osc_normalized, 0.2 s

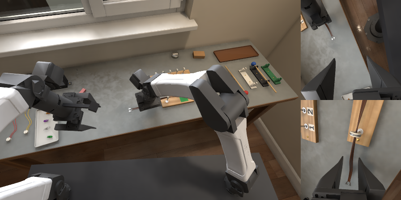R 444 -50 43, 31 9 -95, -91 -24 -33, 36. L 284 174 210, 15 -30 -94, -97 14 -20, 75. Camera 23 -4 712, 54 -3 -84, -5 -100 0

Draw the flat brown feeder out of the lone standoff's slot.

[0.003, 0.004, -0.019, 0.007, -0.004, -0.007, 0.04, 0.000, 0.000, 0.000, 0.000, 0.000, 0.000, -1.00]
